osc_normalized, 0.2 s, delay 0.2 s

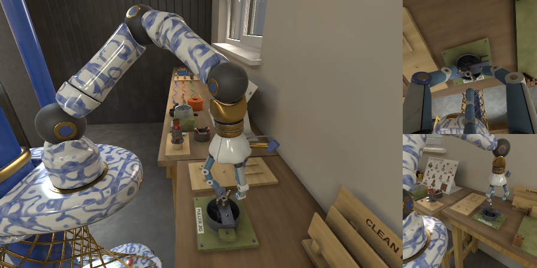R 493 -125 140, 10 1 -100, -68 -73 -8, 55, tips 0 -36 146, 30 17 146, -31 18 147. Base. Camera 400 -502 479, 5 89 -46, 100 -5 0

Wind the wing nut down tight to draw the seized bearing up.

[0.064, -0.035, 0.009, -0.143, -0.060, 0.592, -0.55, 0.000, -0.071, 0.001, 0.057, 0.031, 0.002, -0.065, 0.034, 0.001, 0.000, 0.000, 0.000]
